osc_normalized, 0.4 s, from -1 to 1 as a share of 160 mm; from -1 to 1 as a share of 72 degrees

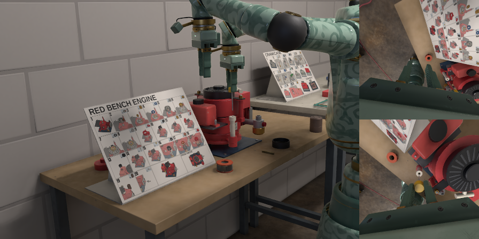R 473 119 1016, 0 0 -100, 62 -79 0, 24. L 470 405 1111, 0 0 -100, 57 -82 0, 34. Base. Camera 66 1514 1263, 39 -89 -24, -92 -39 -5

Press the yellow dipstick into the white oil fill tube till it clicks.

[-0.004, 0.000, -0.068, 0.002, -0.002, 0.021, 1.00, 0.000, 0.000, 0.000, 0.000, 0.000, 0.000, 0.38, 0.000, 0.000, 0.000]
